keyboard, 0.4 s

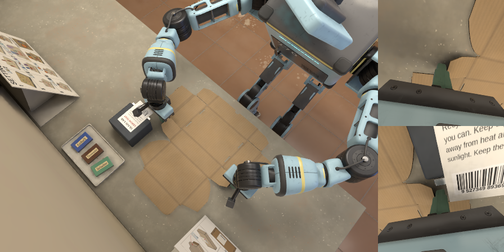R -94 1020 462, 7 100 -7, -71 9 70, 0. L 175 1019 197, -5 100 7, -71 -8 70, 0. Base. Camera 1039, 1 92 39, 100 -1 0

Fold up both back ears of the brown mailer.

R> d9 r8 s8 k3 l3 L> a9 r7 w7 i2 j3
